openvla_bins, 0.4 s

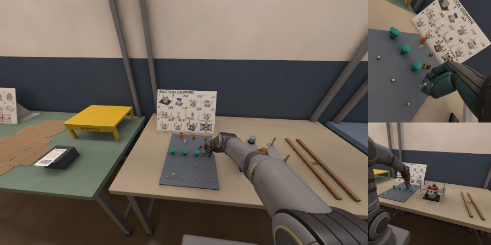R 123 165 634, 0 82 57, -16 -56 81, 5, tips 13 30 104, 20 47 105, 5 47 105. Base. Camera 562, 0 -82 -57

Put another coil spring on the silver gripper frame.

197 98 120 128 139 136 0 128 128 128 128 128 128 128 128 128 128 128 128
